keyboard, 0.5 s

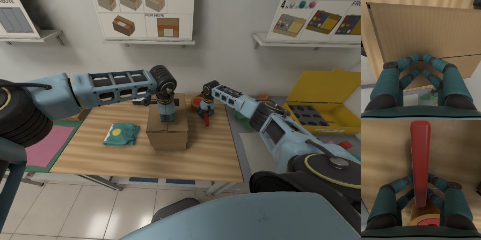R 161 615 531, 0 100 4, -100 0 -9, 15, tips 18 -16 130, 19 15 131, -19 15 131, -19 -16 131. L -55 425 359, -1 98 21, -4 -21 98, 4, tips 18 10 131, 19 -10 131, -19 -10 131, -19 10 131. Base. Head -20 52. Camera 639, 0 79 62, 100 0 0

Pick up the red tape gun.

R> x15 L> f2 z3
